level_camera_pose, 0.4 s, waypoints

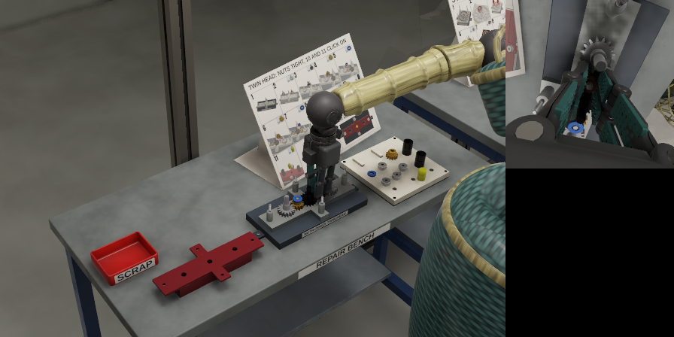R 169 1142 1433, 0 100 0, 59 0 -81, 16. Base. Camera 1211, 0 60 80, 100 0 0
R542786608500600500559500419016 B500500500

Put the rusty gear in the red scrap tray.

R542784608500600500559500419000
